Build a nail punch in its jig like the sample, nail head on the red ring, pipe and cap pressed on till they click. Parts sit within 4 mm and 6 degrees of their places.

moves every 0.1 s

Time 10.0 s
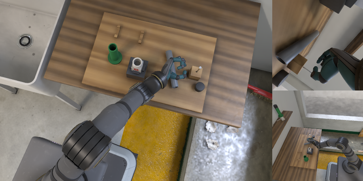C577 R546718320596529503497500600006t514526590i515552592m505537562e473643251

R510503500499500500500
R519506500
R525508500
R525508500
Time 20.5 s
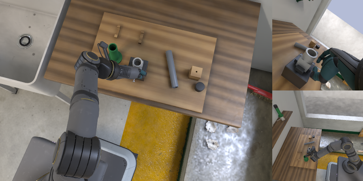C577 R500720316522596518595483475008t515525591i516554592m505537558e469637246

R500500498
R498500491
R496500483
R495500475m500500501
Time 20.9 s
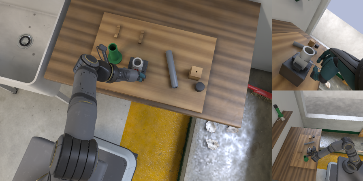C577 R499720313522596518595483475007t515525591i515554592m505537562e468636244

R495501473
R499502476
R504503483
R508504492
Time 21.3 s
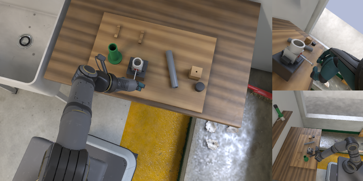C577 R498720305522596518595483475007t515525591i515554592m505537562e464632239

R509503500
R508502508
R506501513
R505500516
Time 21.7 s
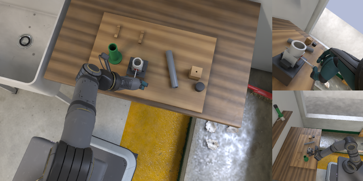C577 R501721307522596518595483475007t515525591i515554592m505537562e466633241

R504500517
R504500517
R505500517
R505500516
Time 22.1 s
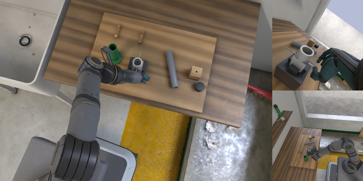C577 R502721313522596518595483475007t515525591i515554592m505537562e469636244

R504499515
R503500510
R501499504500500500500
R499499495
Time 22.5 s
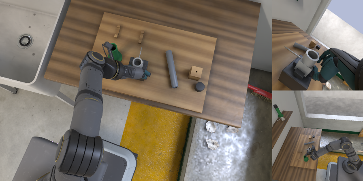C577 R503721316522596518595483475007t515525591i515554592m505537562e470638247

R497496487
R496491483
R496484482
R497483485
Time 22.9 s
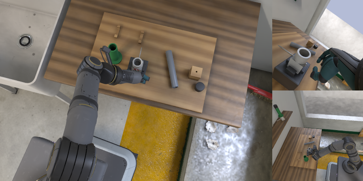C577 R502718311522596518595483475007t515525591i515554592m505537562e467635243

R497485489
R499491494
hold
R501499499
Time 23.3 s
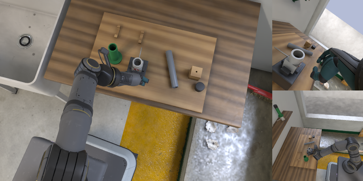C577 R501715309522596518595483475007t515525591i515554592m505537562e464632239

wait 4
Rt500499501i499501501m500500501
Rt500493507i499508508m499500510
Rt500481513i501521513m499509527
Rt501470512i504530511m499533539
Rt498471506i503525504m500551532
